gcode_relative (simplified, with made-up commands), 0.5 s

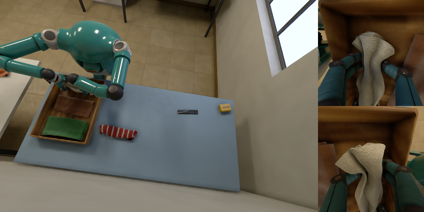R 271 -178 57, -23 0 -97, -97 -2 23, 18, tips 0 -18 145, 12 18 146, -12 17 146. L 277 -19 55, -22 0 -98, 98 0 -22, 23, tips 0 18 144, 12 -23 147, -12 -22 146. Base. Camera 764 495 1117, -38 4 -92, -13 99 10

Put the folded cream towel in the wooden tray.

T1 G91 G1 X0.5 Y0.2 Z-19.6 A0.0 B0.0 C0.0 S3.6
T1 M100 (thumb) 0.0 0.9 0.1
T2 G91 G1 X0.2 Y0.4 Z-19.6 A0.0 B0.0 C0.0 S8.3
